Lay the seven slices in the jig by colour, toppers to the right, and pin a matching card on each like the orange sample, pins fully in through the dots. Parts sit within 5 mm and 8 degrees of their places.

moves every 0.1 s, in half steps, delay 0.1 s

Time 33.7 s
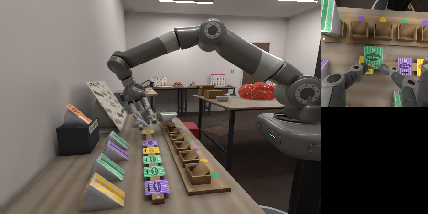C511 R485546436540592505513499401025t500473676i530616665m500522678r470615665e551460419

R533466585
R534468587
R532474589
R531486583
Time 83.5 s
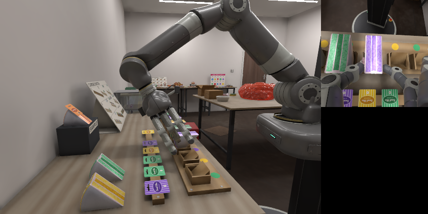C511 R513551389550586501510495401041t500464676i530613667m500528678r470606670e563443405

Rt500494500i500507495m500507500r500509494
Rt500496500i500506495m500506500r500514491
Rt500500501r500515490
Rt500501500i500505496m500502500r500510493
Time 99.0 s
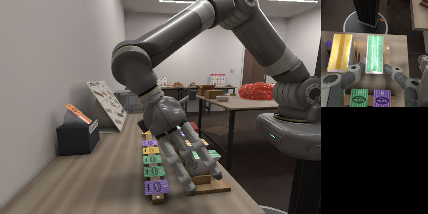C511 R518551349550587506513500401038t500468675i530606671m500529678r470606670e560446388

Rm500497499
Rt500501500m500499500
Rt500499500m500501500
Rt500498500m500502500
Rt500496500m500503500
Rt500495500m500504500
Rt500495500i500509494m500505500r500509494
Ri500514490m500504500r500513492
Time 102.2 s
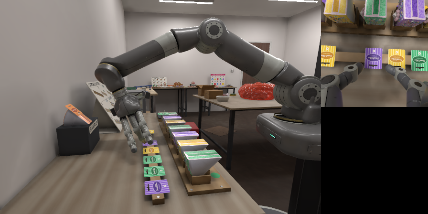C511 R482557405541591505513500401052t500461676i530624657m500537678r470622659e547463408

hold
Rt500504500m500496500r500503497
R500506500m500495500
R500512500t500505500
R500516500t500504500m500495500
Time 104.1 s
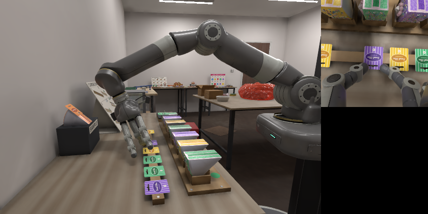C511 R481562405541591505513500401025t500474676i530624657m500523679r470625657e546464409

Rt500501499i500496504m500496498r500498502
R500496500i500494505r500496503
R500476502r500496503
R503452505r500498502
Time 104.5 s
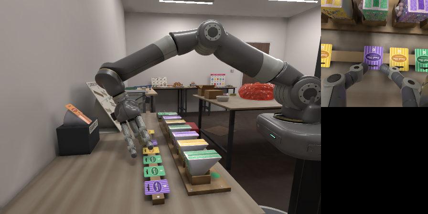C511 R481561405541591505513500401025t500474676i530621660m500522678r470622659e546464409

R509434520i500497502r500496503
R515424537
R524430558
R530444573i500499501r500498501
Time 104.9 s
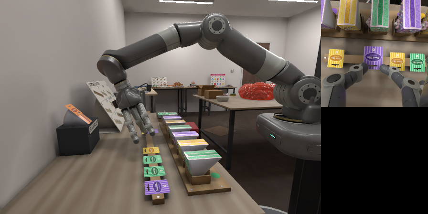C511 R483548410540591505513500401025t500473676i530617663m500522678r470617663e551458410

R535460582
R536472588
R539480591
R536486590
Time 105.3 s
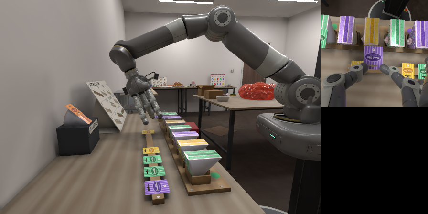C511 R490539425540591505513500401025t500473676i530616664m500522678r470615664e558450416

R535500582
R530512573
R521522551
R511524526
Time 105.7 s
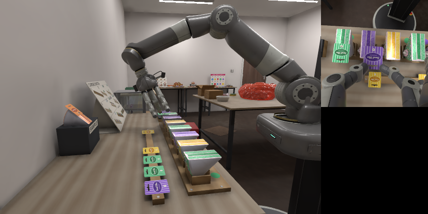C511 R498538446540591505513500401025t500473676i530616664m500522678r470615664e563447423

R504518507
R500510502
hold
hold
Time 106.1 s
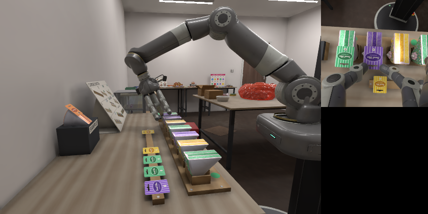C511 R500541449541591505513500401025t500473676i530616664m500522678r470615664e563447425

hold
R502508500
R501514498
R500516498
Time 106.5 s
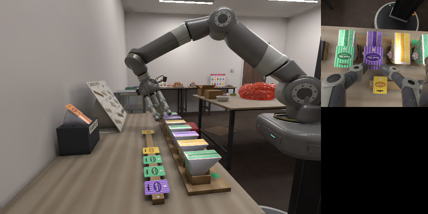C511 R500543449541591505513500401025t500473676i530616664m500522678r470615664e563448425

R500512500
R500508500
hold
hold
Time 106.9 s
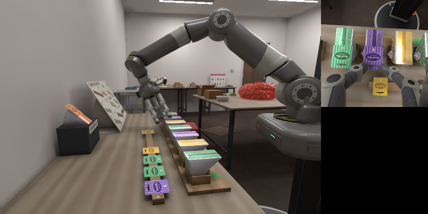C511 R500545449541591505513500401025t500473676i530616664m500522678r470615664e562448425

hold
Rm500498499r500501500
Rt500499500i500504497m500501500r500505497
Rt500496500i500508494m500505500r500508494
Rt500495500i500508493m500507500r500507494
hold
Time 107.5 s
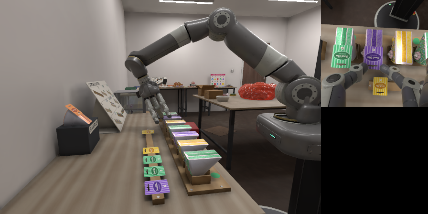C511 R500545449541591505513500401028t500473676i530620661m500524678r470621661e562448425

Rm500503500
Rr500502498
hold
R491498496
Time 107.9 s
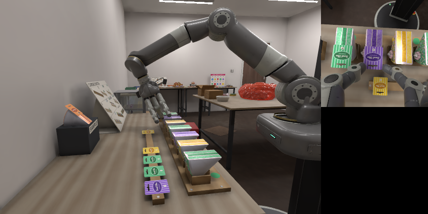C511 R500545449541591505513500401037t500469676i530624657m500529678r470623659e562448425

R477496489r500503497
R458506479
R438526472
R428540468
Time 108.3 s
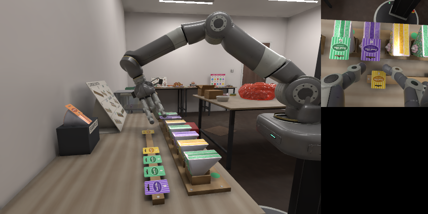C511 R493546446541591505513500401037t500469676i530624657m500529678r470622659e559452424

R430544468
R444538475
R463530482
R479520491
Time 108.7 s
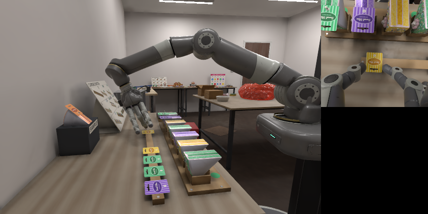C511 R480554440541591505513500401037t500469676i530624657m500529678r470622659e546468421

R491510498
R496504501
hold
hold
hold
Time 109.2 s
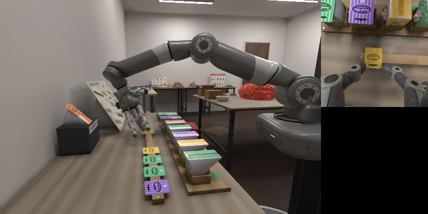C511 R477557439541591505513500401037t500469676i530624657m500529678r470622659e544472420

R502506500
R502514500
R500516500
R500514500
R500512500
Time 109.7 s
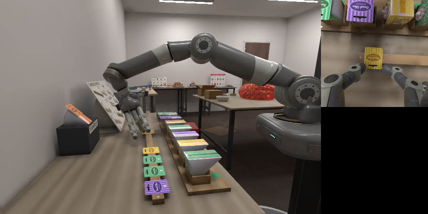C511 R477559439541591506513500401037t500469676i530624657m500529678r470622659e544472421

R500510500
R500506500
hold
hold
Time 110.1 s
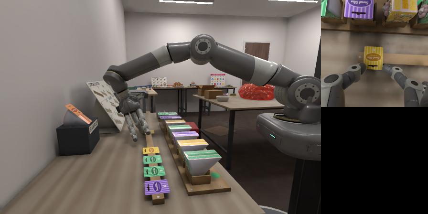C511 R477562439541591506513500401037t500469676i530624657m500529678r470622659e544473421

Rt500504500m500496500r500502498
Rt500505500m500495500
Rt500505500m500495500
Rt500505500m500495500r500503497
Rt500505500m500495500
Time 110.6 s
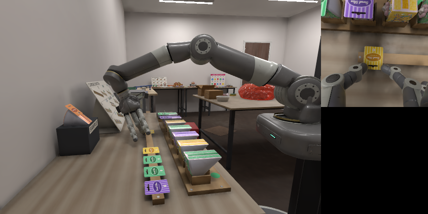C511 R477561439541591505513500401029t500473676i530624657m500525678r470621660e544473421

Rt500505500m500495500
Rt500502499i500499501m500496499r500503497
Ri500497503r500501499
R500496500i500496504
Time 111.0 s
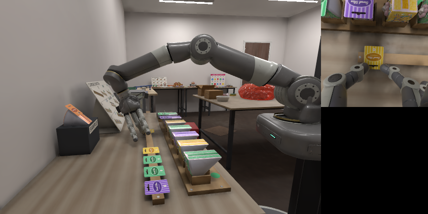C511 R477561439541591505513500401025t500475676i530624657m500523679r470621661e544473421

R500474500i500494505r500500499
R504448499i500494505r500501499
R511424495
R523414492
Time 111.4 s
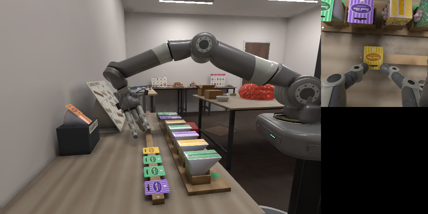C511 R477556439540591505513500401025t500474676i530618662m500523679r470617664e545470420

R547424482
R569444473
R583474467i500499501r500503498
R581500468
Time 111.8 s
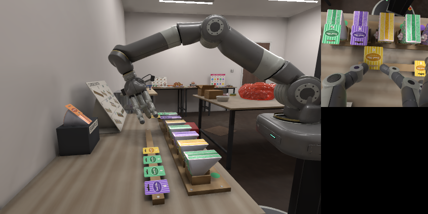C511 R487540435540592506513501401025t500474676i530616664m500523679r470617664e555454418

R562512477
R541512484i500501499
R522510490
R509506496
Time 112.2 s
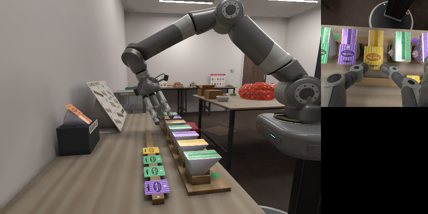C511 R500541430540591506513501401025t500474676i530616665m500523679r470619662e566443417

R502504500i500499500r500499500
hold
Rr500498501
Rr500497502
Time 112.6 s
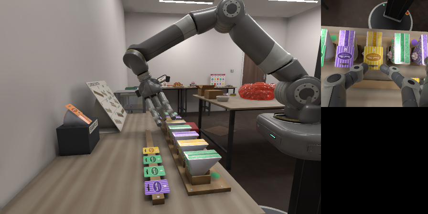C511 R502542429541591506513500401025t500474676i530615664m500523679r470618662e566442417

hold
R500506500500502500500
R500514500
R500516500
R500514500
